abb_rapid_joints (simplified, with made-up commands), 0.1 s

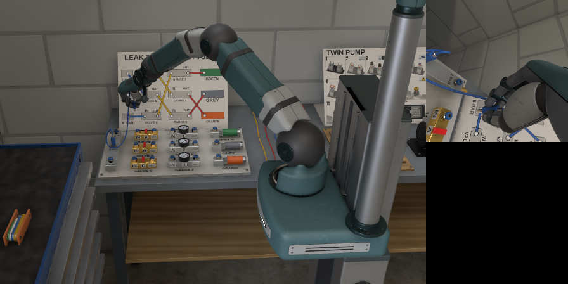R joints 53 54 70 9 -37, 509 -607 969, -14 -42 -90, 91 -41 5, 6, tips 16 37 124, 24 56 125, 7 59 125. Torso joints 673. Base. Camera 335 1037 1797, -5 -85 -52, -100 6 0
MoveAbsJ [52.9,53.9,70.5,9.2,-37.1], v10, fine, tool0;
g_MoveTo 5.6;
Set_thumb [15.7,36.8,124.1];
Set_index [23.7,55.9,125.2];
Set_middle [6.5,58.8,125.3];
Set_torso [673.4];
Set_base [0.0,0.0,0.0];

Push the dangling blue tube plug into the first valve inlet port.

MoveAbsJ [53.8,58.3,66.3,8.4,-36.8], v200, fine, tool0;
g_MoveTo 0.0;
Set_thumb [14.9,48.8,120.1];
Set_index [22.7,51.5,123.2];
Set_middle [6.1,51.1,121.7];
